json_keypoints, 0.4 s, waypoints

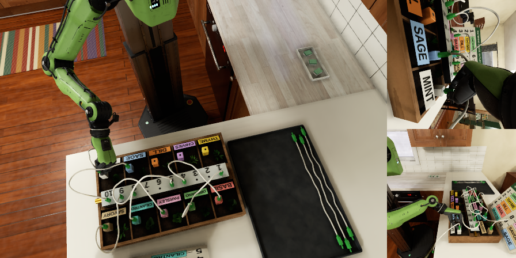R 459 -447 1043, 17 -66 -73, 98 19 6, 0, tips 13 37 124, 16 58 125, 7 45 63, -11 43 56. Base. Camera 864 -256 1934, -39 19 -90, 48 88 -2
{"arm": {"points": [438.8, -367.5, 1130.7, 449.5, -448.6, 1042.3, 469.1, -444.8, 1043.4], "thumb": [13.1, 36.9, 123.5], "index": [15.8, 58.2, 125.3], "middle": [6.6, 44.6, 62.9], "ring": [-10.5, 43.1, 55.5]}, "base": [0.0, 0.0, 0.000]}

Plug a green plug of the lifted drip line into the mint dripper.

{"arm": {"points": [437.1, -371.0, 1116.9, 445.7, -451.3, 1027.6, 465.4, -447.7, 1028.5], "thumb": [18.9, 64.4, 110.8], "index": [21.7, 28.9, 110.7], "middle": [6.6, 44.7, 62.9], "ring": [-10.5, 42.8, 55.8]}}
